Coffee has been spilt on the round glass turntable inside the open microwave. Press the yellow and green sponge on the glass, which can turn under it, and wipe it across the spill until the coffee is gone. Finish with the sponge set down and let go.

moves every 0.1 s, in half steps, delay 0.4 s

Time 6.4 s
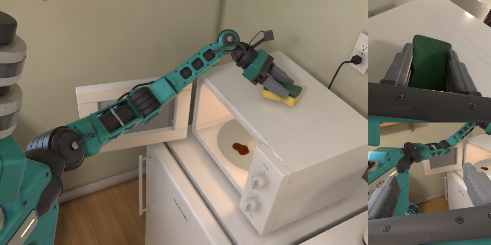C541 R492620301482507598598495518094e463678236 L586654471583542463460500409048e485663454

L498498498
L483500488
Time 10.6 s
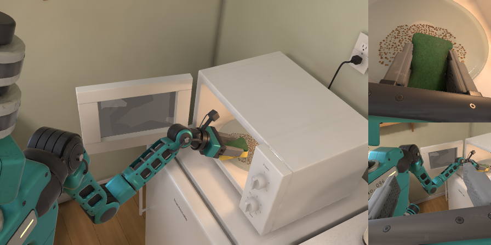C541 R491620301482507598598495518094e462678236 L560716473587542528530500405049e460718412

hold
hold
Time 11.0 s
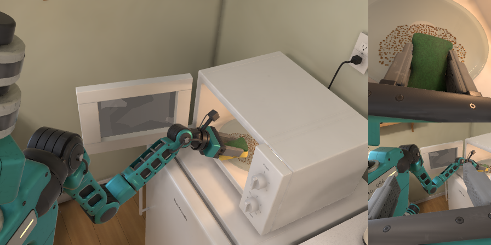C541 R491620301482507598598495518094e463678236 L560716473587542528530500405049e460718412

hold
L511510507
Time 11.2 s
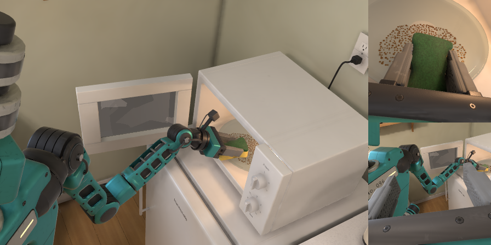C541 R491620301482507598598495518094e463678236 L560716473587542528530500405049e460718412

L520510514
L528510521
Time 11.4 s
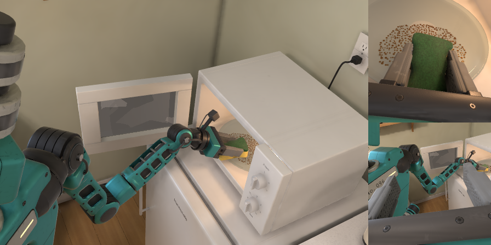C541 R491620301482507598598495518094e463678236 L560716473587542528530500405049e460718412

L535510527e534486519
L537510528e536482520
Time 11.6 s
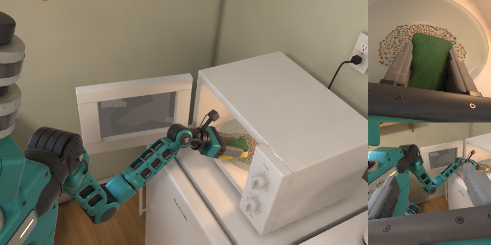C541 R491620301482507598598495518094e463678236 L560716473587542528530500405048e460718413

L537510526e531482523
L530510521500502502500e524484520
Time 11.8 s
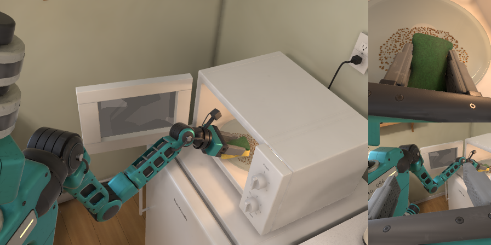C541 R491620301482507598598495518094e462678236 L563716475587542528530500405048e462717415

L520510516
L497508510
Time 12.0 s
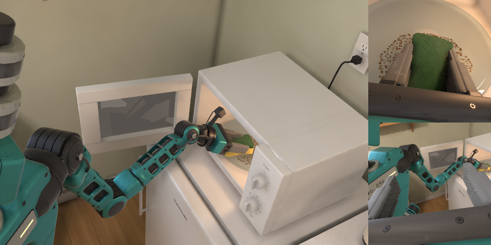C541 R491620301482507598598495518094e462678236 L567716478587542528530500405048e466715417

L477510508498498500500
L457510509498496500500
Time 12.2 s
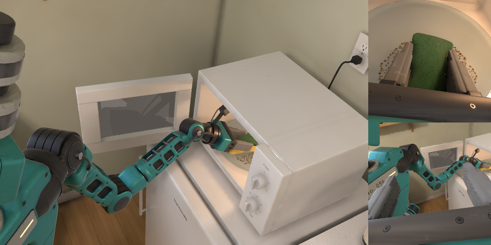C541 R491620301482507598598495518094e462678236 L569716480587542528530500405049e468714418

L445510508498496502500
L450510505498496502500
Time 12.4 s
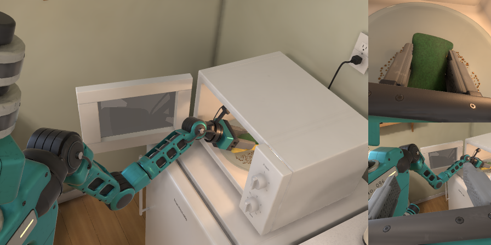C541 R492620301482507598598495518094e462678236 L570716482587542527530500404048e469713420

L466510504
L490510505
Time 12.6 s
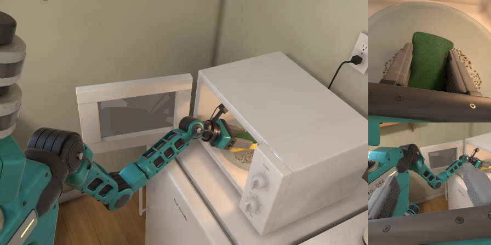C541 R492620301482507598598495518094e462678236 L566716483587541528531500405048e466714420

L513510505
L531510507498498504500
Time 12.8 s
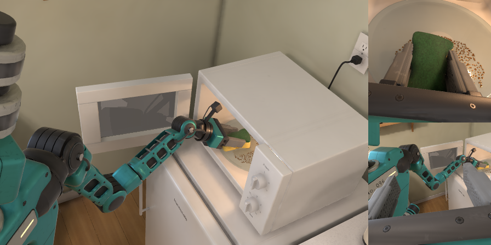C541 R492620301482507598598495518094e462678236 L560716483586541530532500405048e462716419

L545510507
L551510507500498502500e544486501
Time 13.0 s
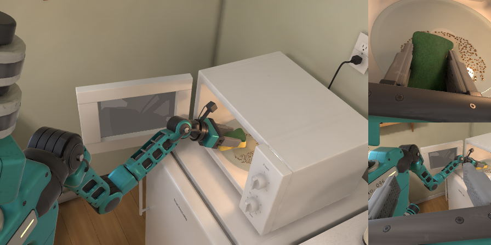C541 R492620301482507598598495518094e462678236 L559716484586541530533500406048e461716419

L547510505500498500500
L539510504498498500500
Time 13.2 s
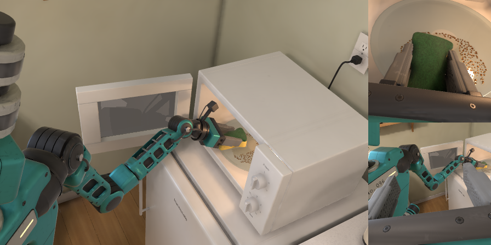C541 R491620301482507598598495518094e462678236 L562716485586542531534500406048e463715420

L527510505
L507510507498498502500
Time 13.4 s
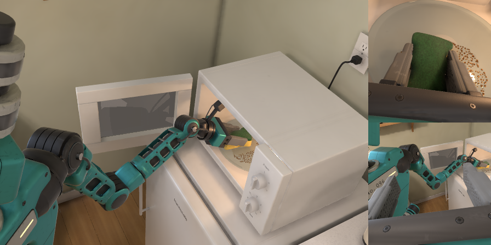C541 R491620301482507598598495518094e462678236 L567716486585542531534501406048e468713420

L485510512498496502500
L468510517498494502500
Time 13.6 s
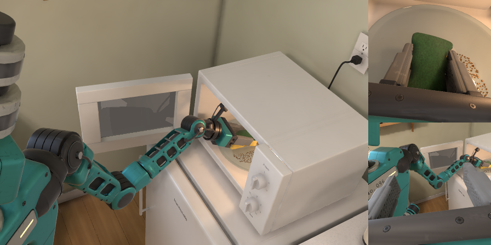C541 R491620301482507598598495518094e463678236 L571716486585541532535500406049e472712420

L458510520498494502500
L460510518498494502500
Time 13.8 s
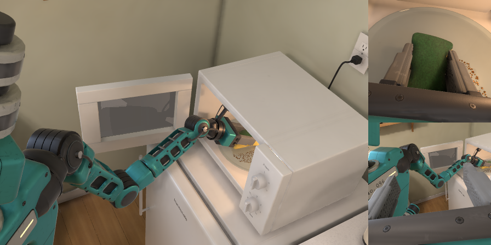C541 R492620301482507598598495518094e462678236 L572716487585542533536500407048e472712421

L473510513
L496510500500500502500
